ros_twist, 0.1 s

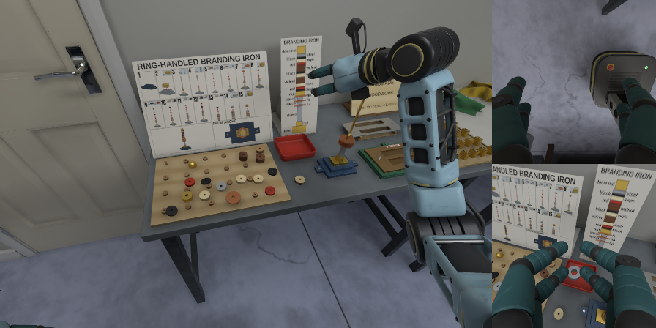R 601 -295 1063, 82 23 -53, 28 -96 3, 13, tips 19 -15 131, 19 14 131, -19 15 131, -19 -15 131. L 251 370 788, 0 0 -100, 0 -100 0, 112, tips 19 66 131, 19 -66 131, -19 -66 131, -19 66 131. Base. Head -12 45. Camera 132 -16 1302, 69 -15 -71, -21 -98 0

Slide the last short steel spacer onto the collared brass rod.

right_twist: {linear: {x: -0.049, y: -0.167, z: 0.043}, angular: {x: 0.03, y: 0.00, z: 0.14}}
right_gripper: {position: 0.013}
right_thumb: {thumb_x: 0.000, thumb_y: 0.000, thumb_z: 0.000}
right_index: {index_x: 0.000, index_y: 0.000, index_z: 0.000}
right_middle: {middle_x: 0.000, middle_y: 0.000, middle_z: 0.000}
right_ring: {ring_x: 0.000, ring_y: 0.000, ring_z: 0.000}
left_twist: {linear: {x: 0.000, y: 0.000, z: 0.000}, angular: {x: 0.00, y: 0.00, z: 0.00}}
left_gripper: {position: 0.112}
left_thumb: {thumb_x: 0.000, thumb_y: 0.000, thumb_z: 0.000}
left_index: {index_x: 0.000, index_y: 0.000, index_z: 0.000}
left_middle: {middle_x: 0.000, middle_y: 0.000, middle_z: 0.000}
left_ring: {ring_x: 0.000, ring_y: 0.000, ring_z: 0.000}
cmd_vel: {linear: {x: 0.000, y: 0.000}, angular: {z: 0.00}}
head: {pan: 0.00, tilt: 0.00}
